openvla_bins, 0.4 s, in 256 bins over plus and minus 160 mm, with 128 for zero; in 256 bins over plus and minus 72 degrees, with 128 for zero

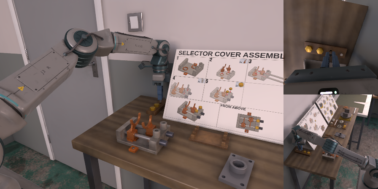R 88 10 878, 5 93 36, 27 -36 89, 9. Base. Camera 373, -5 -93 -35

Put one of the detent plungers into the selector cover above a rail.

122 90 106 128 128 128 0 128 128 128
